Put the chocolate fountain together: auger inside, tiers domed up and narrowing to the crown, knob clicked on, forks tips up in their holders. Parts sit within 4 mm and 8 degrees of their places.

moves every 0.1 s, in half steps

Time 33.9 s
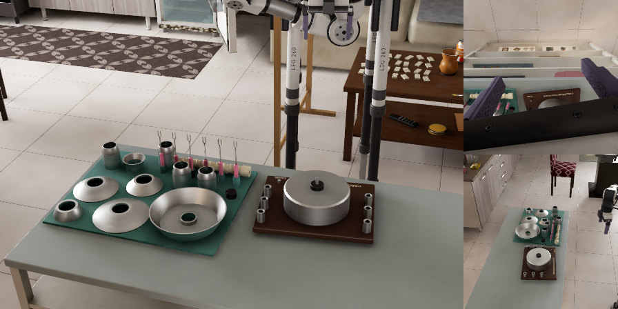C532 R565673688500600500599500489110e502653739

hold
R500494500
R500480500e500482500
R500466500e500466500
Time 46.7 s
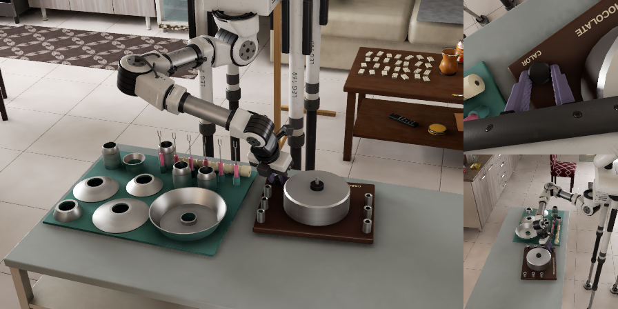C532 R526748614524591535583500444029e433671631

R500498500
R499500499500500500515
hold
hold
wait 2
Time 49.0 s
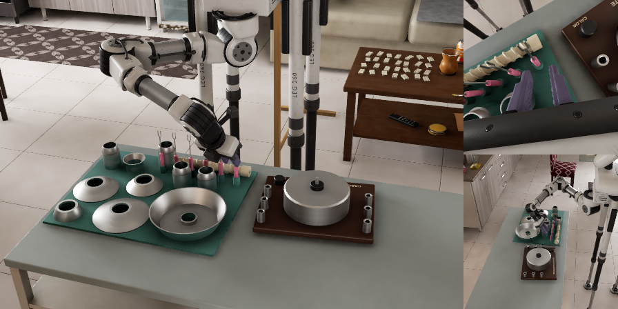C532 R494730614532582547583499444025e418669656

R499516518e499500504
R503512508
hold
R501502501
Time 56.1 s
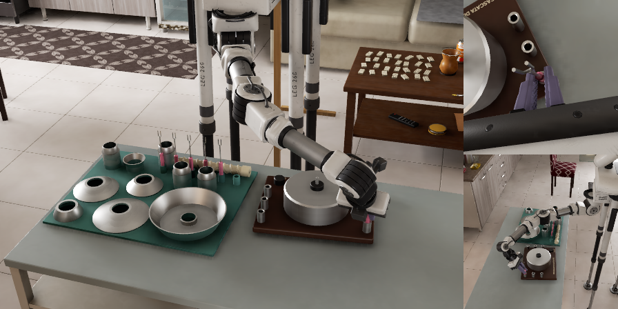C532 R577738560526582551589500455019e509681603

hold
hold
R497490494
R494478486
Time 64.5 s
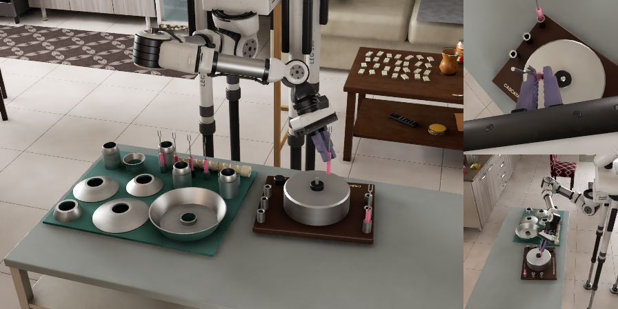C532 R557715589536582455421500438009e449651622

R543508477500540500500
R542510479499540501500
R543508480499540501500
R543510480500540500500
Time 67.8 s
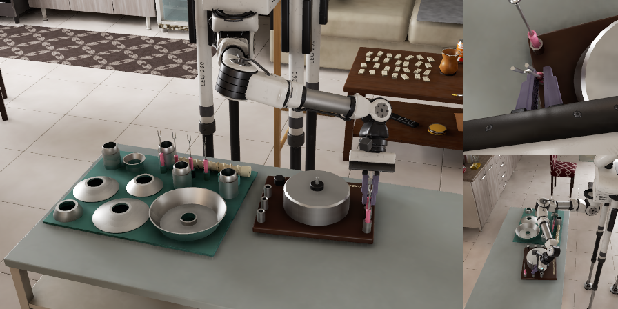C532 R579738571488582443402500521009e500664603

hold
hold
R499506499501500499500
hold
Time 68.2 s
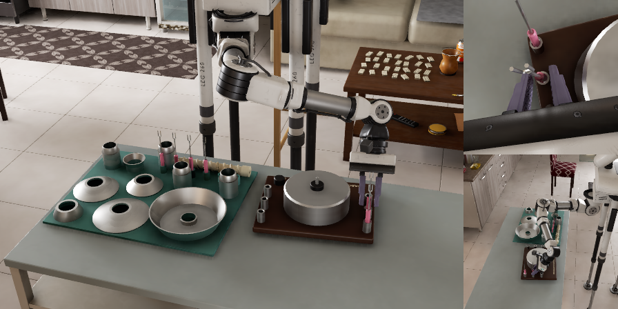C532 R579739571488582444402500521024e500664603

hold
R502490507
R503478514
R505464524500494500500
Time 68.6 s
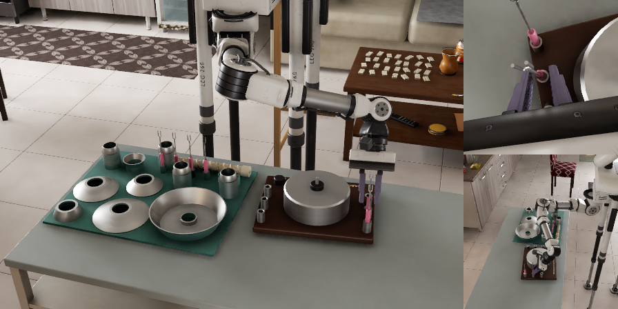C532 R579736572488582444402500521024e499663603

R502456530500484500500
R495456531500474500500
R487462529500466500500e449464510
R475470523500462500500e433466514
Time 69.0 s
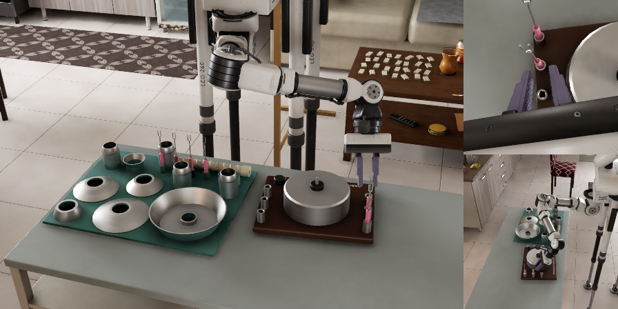C532 R579728578498582443400500504024e493657605

R467476518500460500500
R461482515500460500500
R458486516500460500500
R458488516500460500500
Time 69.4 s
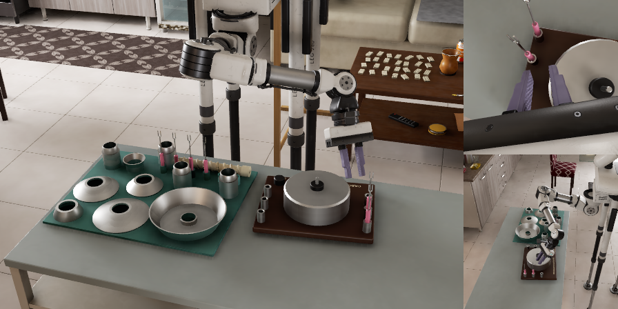C532 R572724582512582444402500478024e475652609

R458488516500460500500
R458488516500460500500
R458488516501460499500
R457490517501462499500e418490549
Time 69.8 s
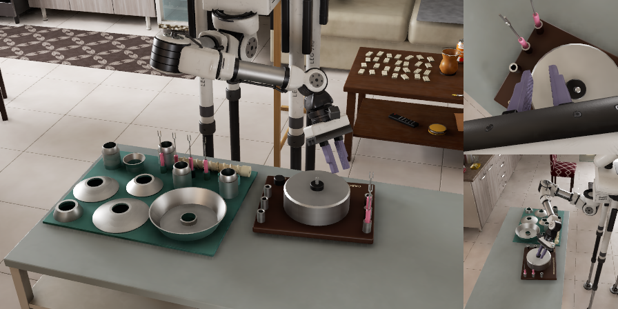C532 R562721586530582451415500448024e457651617

R457490517500462500500
R457490517500460500500
R454492517500460500500
R454494517500460500500
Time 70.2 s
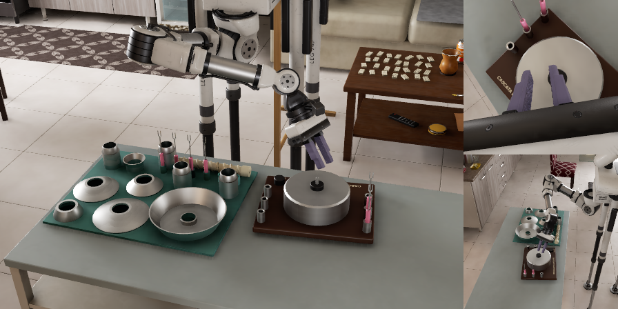C532 R553719589542582461433500426024e442649629

R455494519500460500500
R455494519500460500500
R453494519500460500500
R453496519500458500500
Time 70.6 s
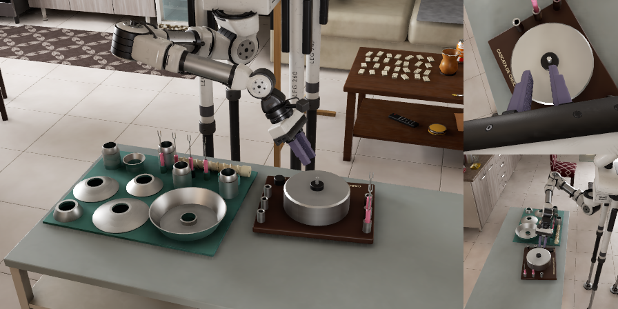C532 R543718593552582475456500410024e430652640

R453498519500458500500
R453498519500460500500
R453498519500460500500
R453500519500460500500
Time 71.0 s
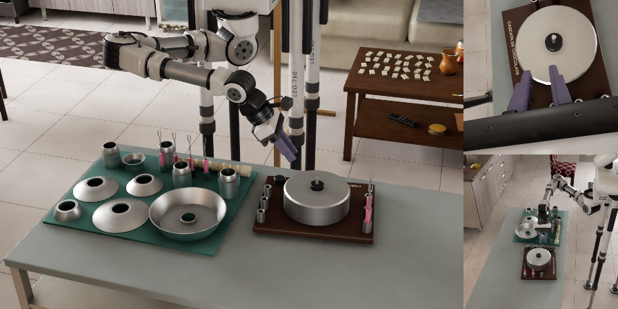C532 R533717598557582490484500401024e422663649

R451502520500458500500
R451502520500458500500
R451502520500460500500
R450504519500460503500
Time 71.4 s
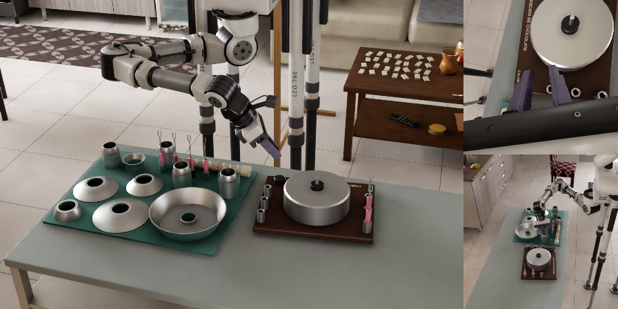C532 R524717601558581505510500400024e418672654

R450504519500460503500
R450504519500460500500
R447506519500460500500
R447508519500460500500
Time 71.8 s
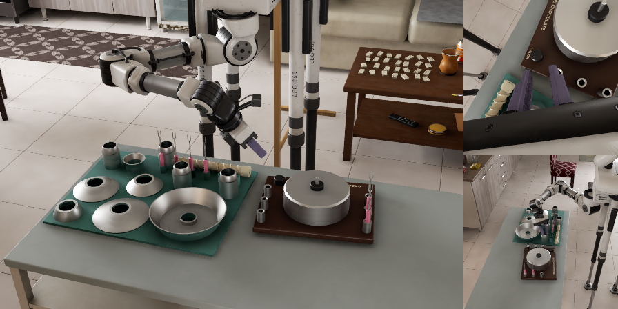C532 R512718606553582523541500409024e417677656

R450508519500460500500
R448508517500460503500
R447510519500460503500
R448510517500460500500
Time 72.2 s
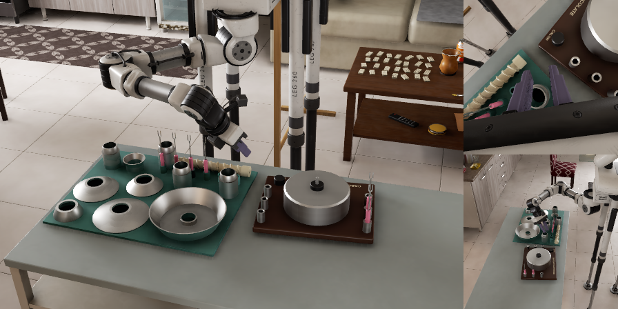C532 R501720610543582537565500424024e417679657

R448510517500460500500
R447512516500460503500
R447512516500460503500e497474500
R447512516500460500500e499442504
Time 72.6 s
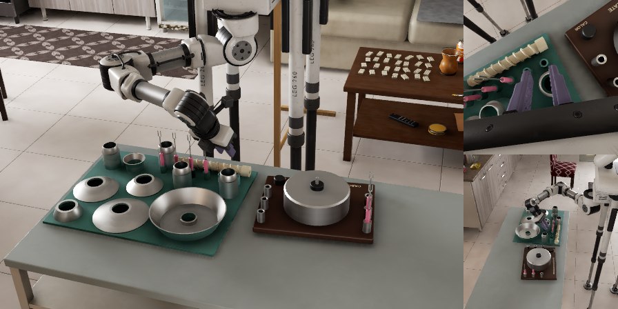C532 R491722613533582547582500443024e417679657

R445512517500460500500e500428506
R448514517500460500500e506434500
R451518517500460500500e507432501
R458526521500462500500e508456497
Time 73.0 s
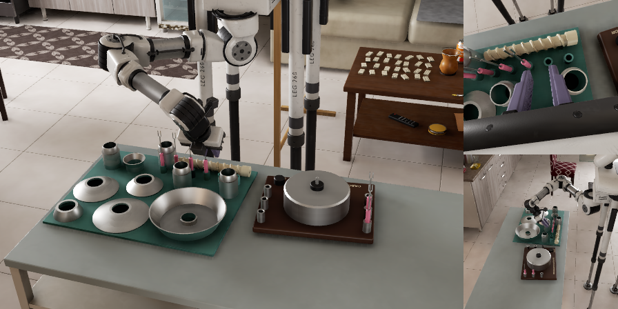C532 R479725618516582555596499473024e417665658

R470528524499464501500e507474496
R482528522499472501500e506478497
R494526519500484500500e506480497
R499518513500494500500e503488500
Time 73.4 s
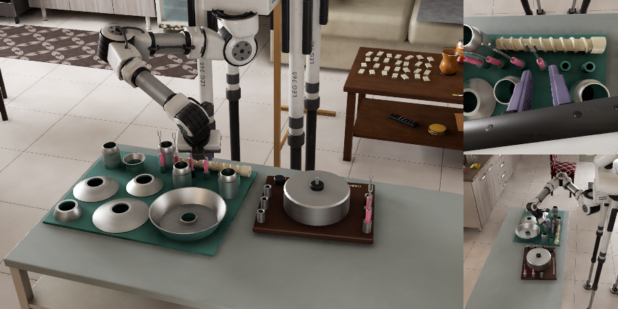C532 R475731622505582557600500493024e418660657

R500508506
hold
hold
R500508506
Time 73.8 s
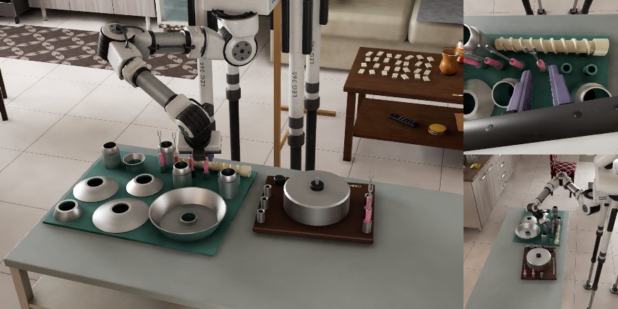C532 R475732623504582557600500493024e418659657

R502520513
R501532520
R501536525
R501532523
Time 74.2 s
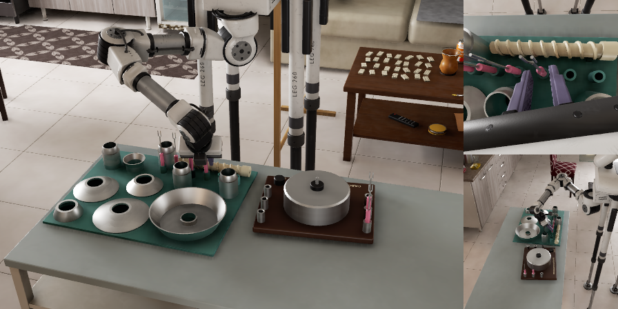C532 R475739627504582557600500493024e417662659

R502522515
R502512507
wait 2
R500500500500500500476
hold
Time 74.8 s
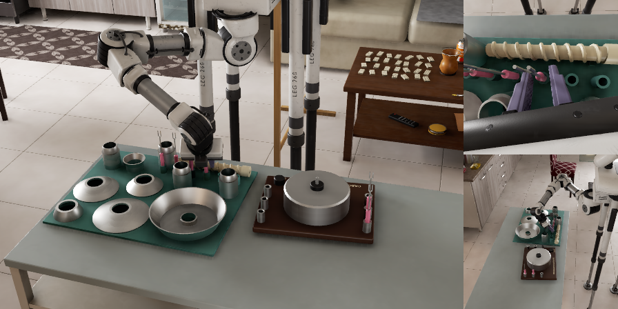C532 R475741629504582557600500493024e416664660

R499502501
hold
hold
hold
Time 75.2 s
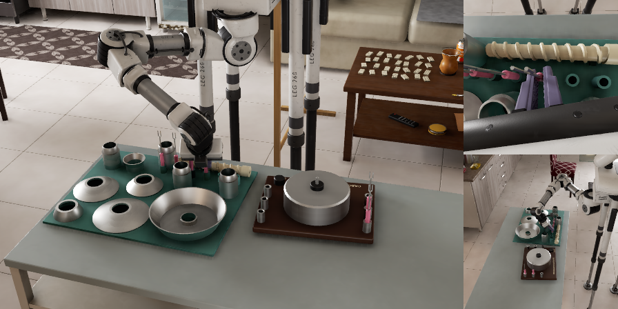C532 R475741629504582557600500493010e416664660

hold
hold
R500484500
R500464500500502500500
R504440498500508500500
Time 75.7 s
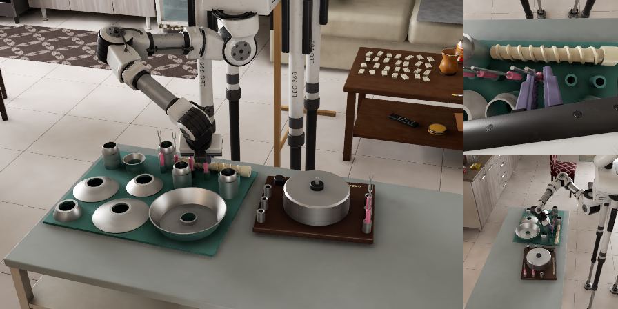C532 R475736629505582557600500492010e416662661

R511426497501516501500e502454518
R527420492501526501500e506452514
R545424484501534499500e510460504
R566440477501538499500e512470490
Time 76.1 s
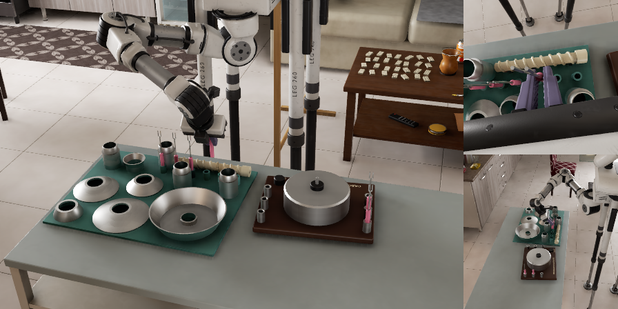C532 R482720626516582555596500472010e418653663

R581460472501540499500e517480473
R588476467500538500500e520486464
R592484466500538500500e521490460
R594488464500538500500e523492458
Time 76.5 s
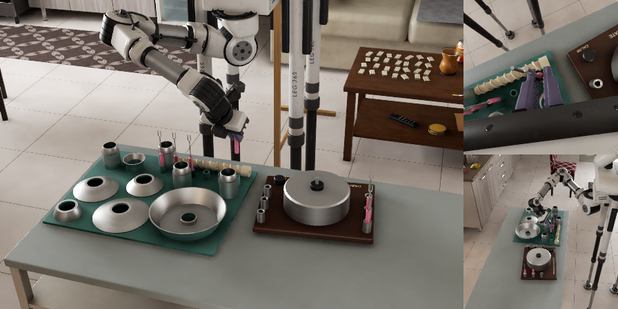C532 R501715620530582549585501447010e422649656

R594490464500538500500
R592490463499540499500e514520461
R592492463500540497500
R592494463500538497500
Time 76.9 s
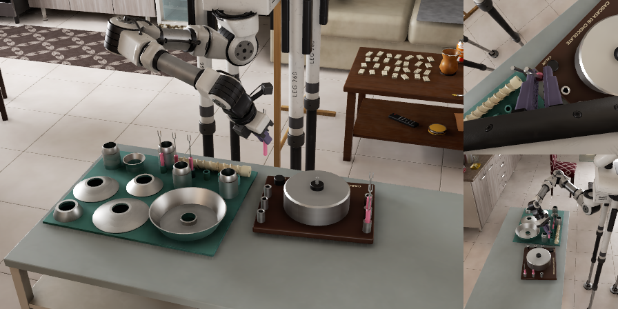C532 R520713612542582539567500426010e426651647

R592496463500538500500
R594498464500538500500
R592498463499538499500e534500458
R591500462499540499500e537498458
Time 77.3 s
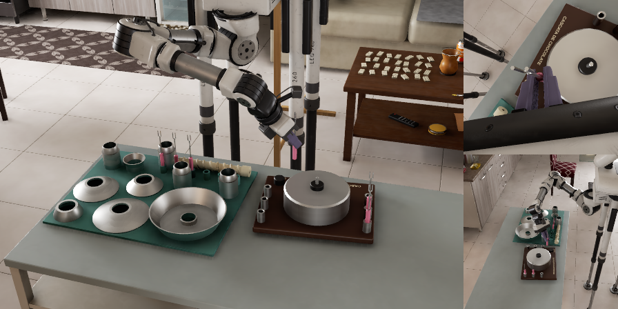C532 R539712604551582526545501411010e433648638

R591500462499540499500e541500456
R591502462499538501500e549494453
R592504460497538500500e552498453
R589506460499538499500e556496454
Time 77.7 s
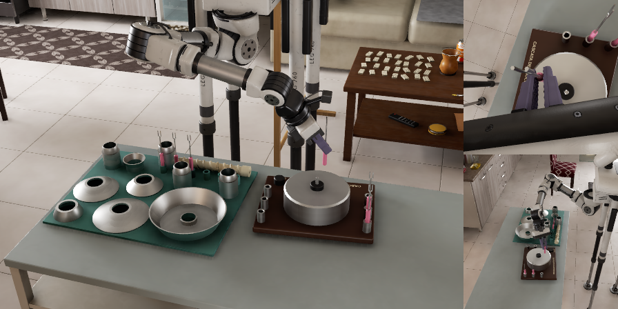C532 R558713596556582511519500402010e443648628

R588508462499538499500e559500454
R584520463500538500500e562498457
R575534466500538500500e562502460
R554550474497534500500e548516466
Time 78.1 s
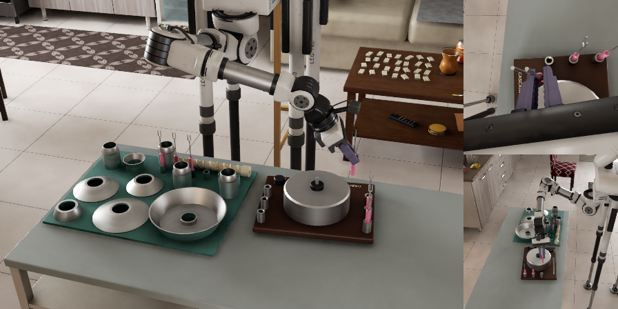C532 R574718589557582496492501400010e456648619

R533558482497530500500e535516475
R515552492499520499500e524506486
R506538497500512500500
R500520500
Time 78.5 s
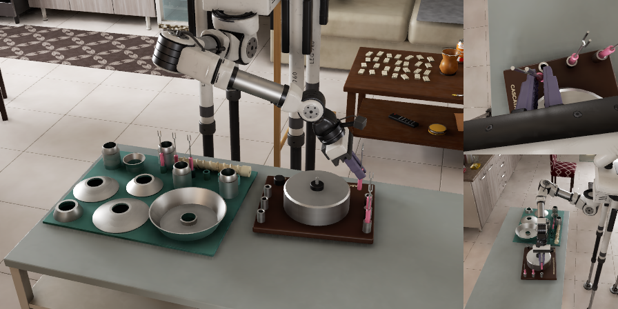C532 R578727587556582488479500402010e461650615

hold
hold
hold
R515502495
R528504493
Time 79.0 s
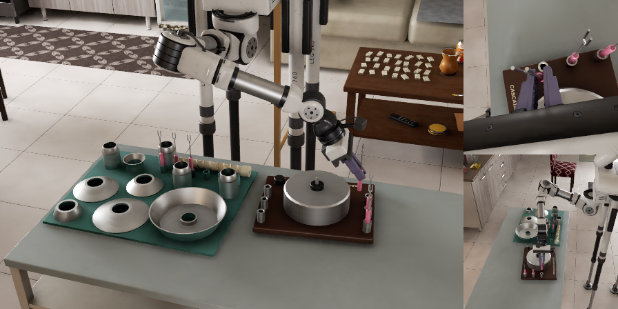C532 R578727587556582488479500402010e463650615

R531508493
R522510494
R511510497
R504508498
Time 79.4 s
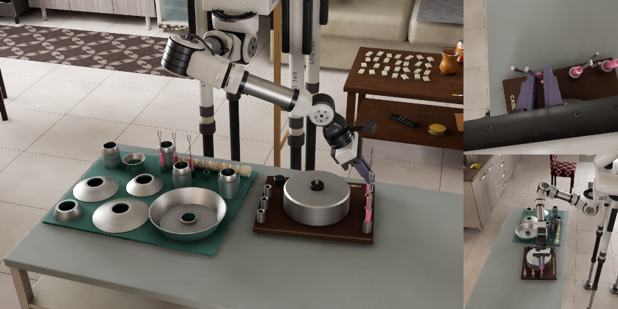C532 R583729585556582488479500402010e467651612

R501508499
R500510500
R500520500
R500532500
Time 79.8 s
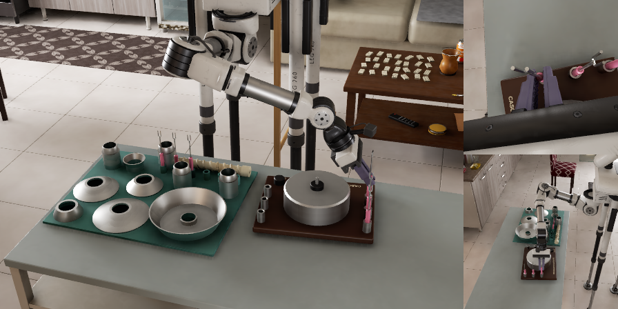C532 R583732585556582488479500402010e468652612

R500536500
R500532500
R500518500
R499508501
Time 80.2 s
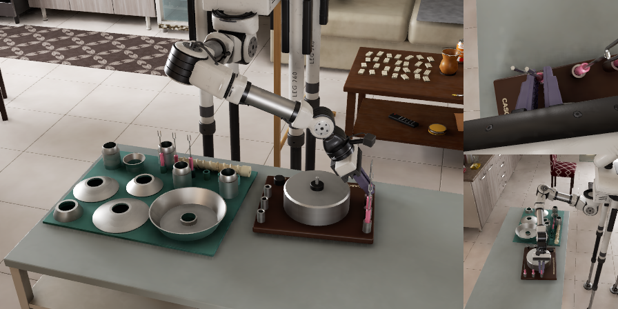C532 R584738585556582488479500402010e469655611

hold
hold
R500504500501500501514
hold
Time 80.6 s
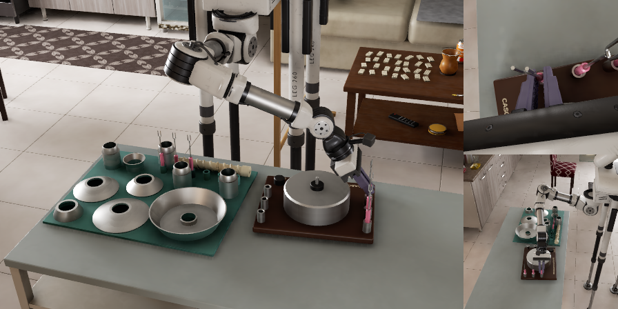C532 R583738585556582488479500402010e469655611

hold
hold
hold
hold
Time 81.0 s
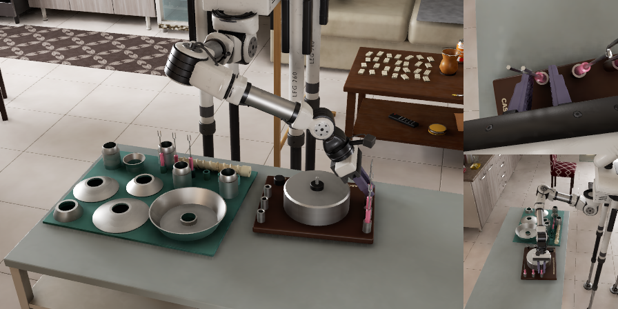C532 R583738585556582488479500402024e469655610

R493490502
R483476503
R468458508499494499500
R447442513500484500500
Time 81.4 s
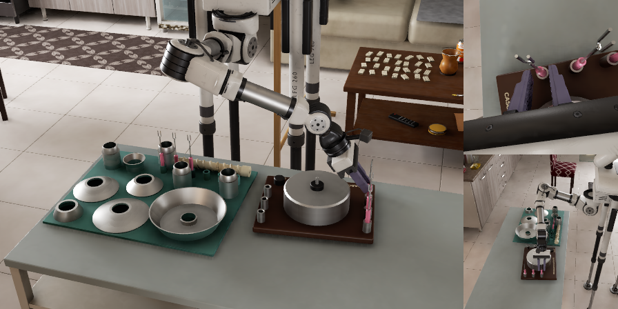C532 R580734586556582489481500402024e465653613

R426440521500474500500
R409450527500468500500
R398462533500462500500
R391470535500460500500
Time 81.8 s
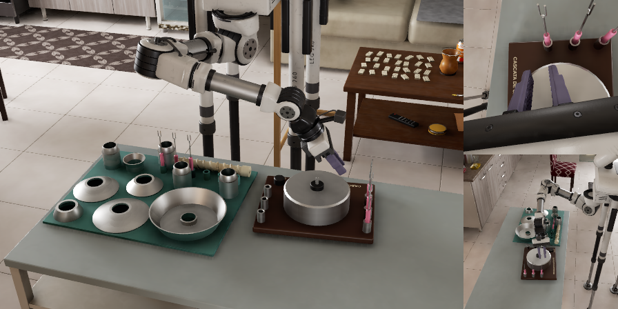C532 R562723592557582501502499400024e446657623

R391476535500460500500
R389482536501460499500
R388484535503460500500
R387488534501462501500
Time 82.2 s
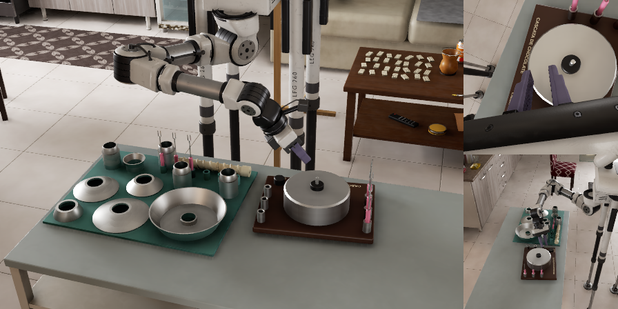C532 R539719599555582517530499404024e430666637

R385492535501462501500
R385496535500460500500
R385500535500460500500e464514559
R384504534501460501500
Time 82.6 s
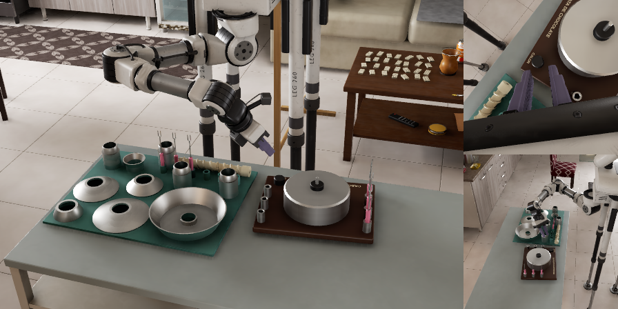C532 R515717607549582530554499416024e420671650

R384508534501460501500
R384512534501460501500
R384516534501462501500e479512549
R382520532501462501500e480502550
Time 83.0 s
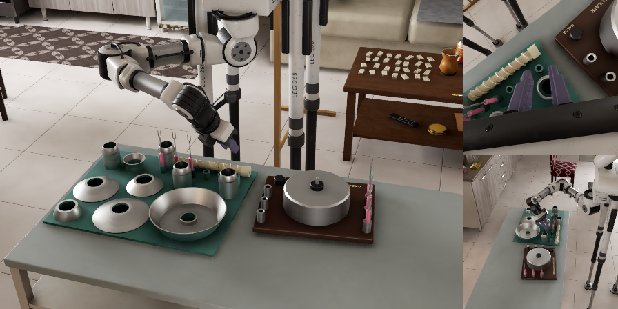C532 R491719614538582543575499434024e415674661

R385524532501460501500e487466543
R386528531500460503500e494432538
R399530532500464503500e500424533
R423538535500470500500e500458527
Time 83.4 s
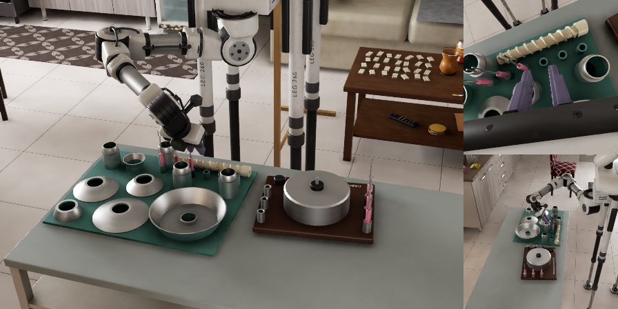C532 R468725621525582552590500457024e413664670

R454540531500476500500
R482536525499486501500
R498526517500494503500
hold
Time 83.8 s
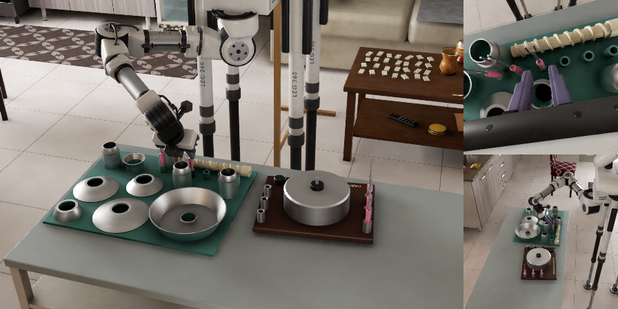C532 R463732627519582554594500467024e412664674

hold
hold
R502508507
R505520513
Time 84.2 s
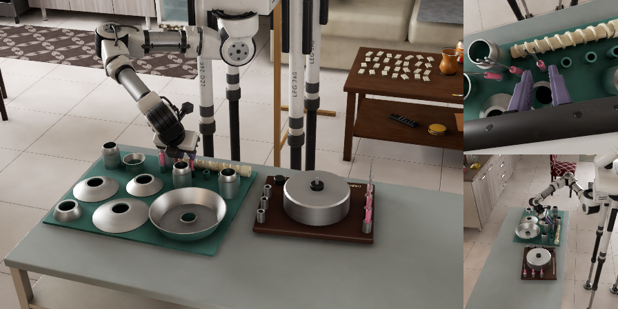C532 R463733628518582554595500467024e412664674

R506532520
R506536522
R508532521
R505524515
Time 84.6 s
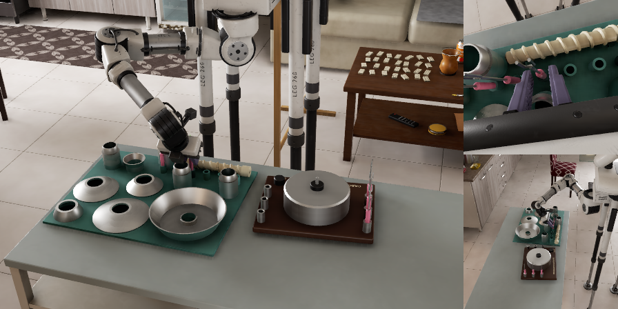C532 R465740632518582554595500468024e411668676

R503514508
hold
R500500500
R500500500500500500476
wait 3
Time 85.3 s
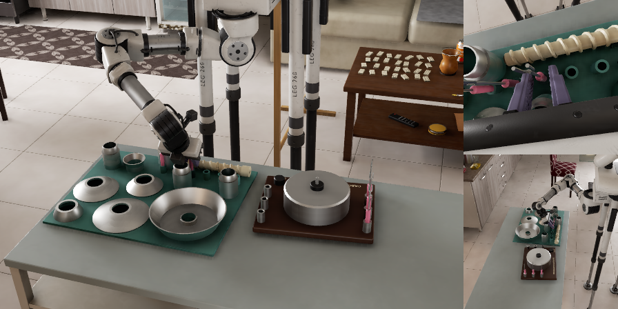C532 R465741633518582554595500467024e411669676

hold
hold
hold
hold
R500484500
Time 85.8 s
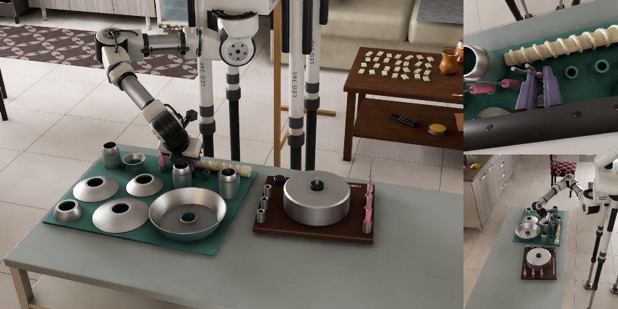C532 R465741632518582554595500467009e411669676

R500464500
R501438499
R504422493500498500500
R516416477500496500500e513452477
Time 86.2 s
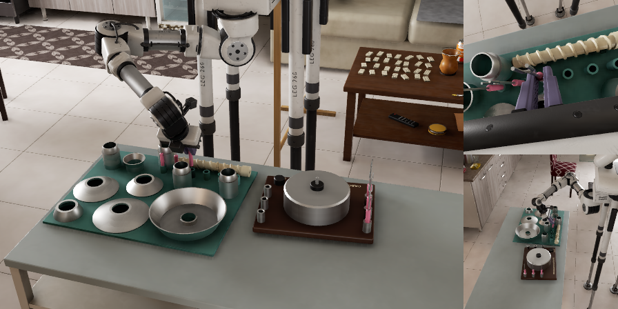C532 R465730632518582554595500468009e412663677

R530422459501496499500e518458454
R545444438501496499500e524474427
R555466423501496499500
R561482414500496500500
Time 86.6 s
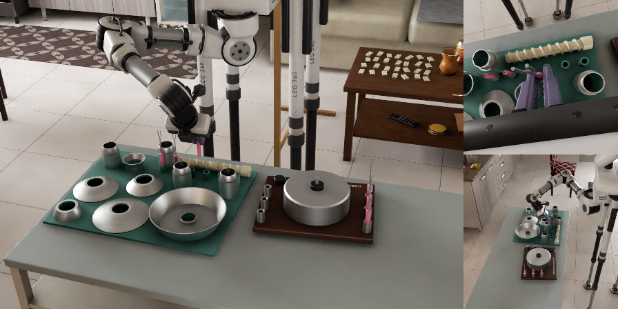C532 R474717620517582555596500471009e416657664

R562490413500496500500
R562496413500496500500
R562500413e555504409
R562504413497496500500
